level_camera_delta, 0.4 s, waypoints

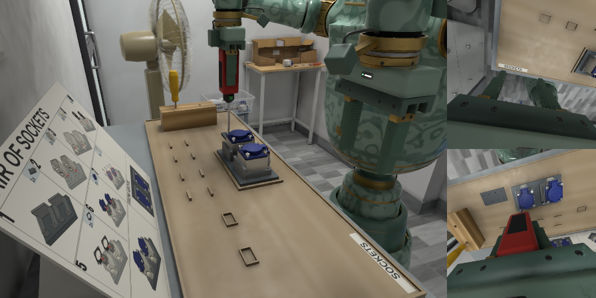R 7 165 730, -2 100 0, 31 0 -95, 42. L 192 185 357, 0 100 1, -31 -1 95, 62. Base. Camera 1236, -1 44 90, 100 2 0

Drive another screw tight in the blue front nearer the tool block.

R500511500499500499490 L499500500 B500500500
